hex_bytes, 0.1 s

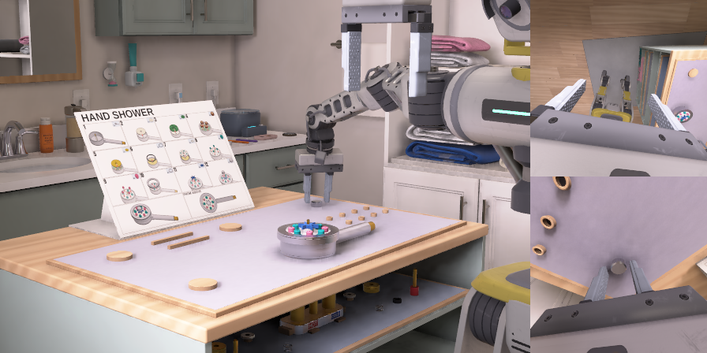R 128 409 1988, -3 99 17, -98 0 -18, 39. L 144 65 999, 0 100 0, -54 0 84, 110. Base. Camera 442, 0 18 98, 100 0 0

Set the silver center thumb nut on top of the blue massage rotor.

803801817800800800A58800800800800800800000800800800
